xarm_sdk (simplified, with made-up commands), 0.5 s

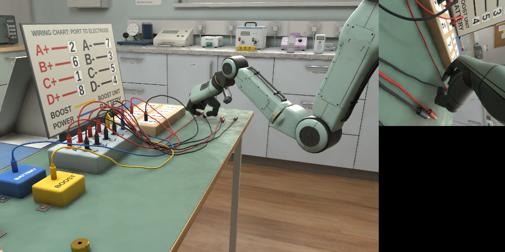R 580 -297 736, 4 -54 -84, 100 7 0, 9, tips 22 37 129, 24 77 131, 8 52 89, -13 48 80. Base. Camera 235 881 1084, 31 -90 -30, -94 -33 1
arm.set_servo_cartesian([580.4, -297.1, 736.3, 179.8, 32.7, 93.9])
arm.set_gripper_position(65)
arm.move_thumb(22.2, 36.6, 128.9)
arm.move_index(23.6, 76.6, 130.6)
arm.move_middle(8.3, 52.2, 89.3)
arm.move_ring(-13.3, 48.1, 79.7)
base.move(0.0, 0.0, 0.0)

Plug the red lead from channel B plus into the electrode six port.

arm.set_servo_cartesian([605.6, -356.7, 767.3, 176.5, 50.3, 105.2])
arm.move_thumb(22.2, 36.4, 129.0)
arm.move_index(23.0, 76.4, 131.2)
arm.move_middle(8.3, 52.3, 89.4)
arm.move_ring(-13.3, 48.1, 79.8)
